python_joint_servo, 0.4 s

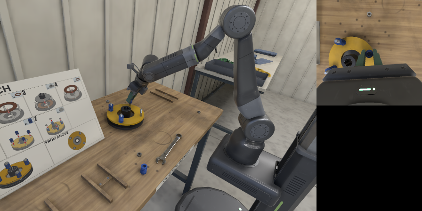R joints -27 36 87 -14 34 -151, 623 181 82, 42 6 -91, 14 -99 0, 22. Torso joints 411. Base. Camera 71 816 536, 45 -75 -49, -81 -57 13
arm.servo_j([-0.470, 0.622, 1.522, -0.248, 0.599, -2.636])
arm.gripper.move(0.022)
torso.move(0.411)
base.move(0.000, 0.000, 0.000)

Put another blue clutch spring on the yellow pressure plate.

arm.servo_j([-0.470, 0.652, 1.543, -0.268, 0.549, -2.612])
arm.gripper.move(0.000)
